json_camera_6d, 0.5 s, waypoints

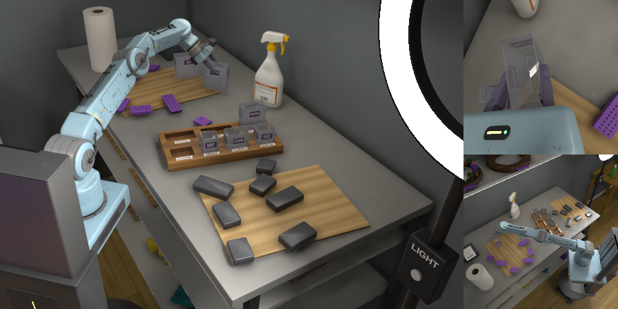R -70 -335 1843, 66 70 26, -29 56 -78, 46. Base. Camera 936, 3 -81 -59
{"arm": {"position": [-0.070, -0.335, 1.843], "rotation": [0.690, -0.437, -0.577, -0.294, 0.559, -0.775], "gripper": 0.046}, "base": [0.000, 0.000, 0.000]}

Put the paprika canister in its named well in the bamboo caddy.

{"arm": {"position": [-0.091, -0.327, 1.767], "rotation": [0.594, -0.023, -0.804, -0.685, 0.508, -0.521], "gripper": 0.042}, "base": [0.000, 0.000, 0.000]}
